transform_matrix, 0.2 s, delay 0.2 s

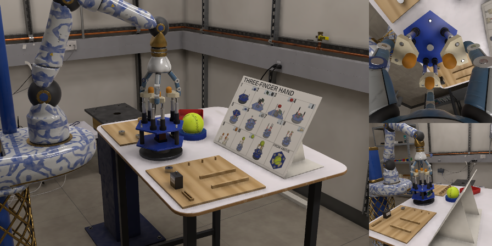R 462 -78 233, -1 0 -100, 49 -87 -1, 141, tips 0 -84 145, 65 37 147, -67 38 146. Base. Camera -172 -1566 650, 42 85 -31, 89 -45 -1
matrix: 0.870 0.493 -0.009 0.462 0.493 -0.870 0.002 -0.078 -0.007 -0.006 -1.000 0.233; gripper: 0.141; thumb: 0.000 -0.084 0.145; index: 0.065 0.037 0.147; middle: -0.067 0.038 0.146
base: 0.000 0.000 0.000

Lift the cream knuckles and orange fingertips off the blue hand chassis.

matrix: 0.870 0.493 -0.009 0.462 0.494 -0.870 0.001 -0.078 -0.007 -0.005 -1.000 0.240; gripper: 0.121; thumb: 0.000 -0.064 0.150; index: 0.034 0.020 0.150; middle: -0.036 0.021 0.151
